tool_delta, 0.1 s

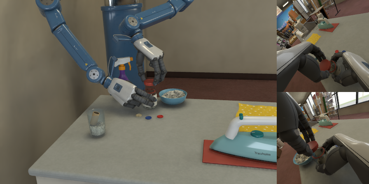R 20 541 1329, 74 57 34, 41 0 -91, 63, tips 21 24 177, 33 108 178, 9 108 178, -14 61 79, -31 60 72. L 33 449 1344, 0 100 1, -80 -1 59, 52, tips 21 -30 176, 34 -102 178, 9 -103 178, -14 -60 79, -31 -59 72. Camera 1468, -2 36 93, 100 5 0

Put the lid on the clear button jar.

R499500500500500500486t502538491i498480496m500481494r500500500l501500500 L515500510501501500485t503465490i498520495m500518494r500500500l501500500
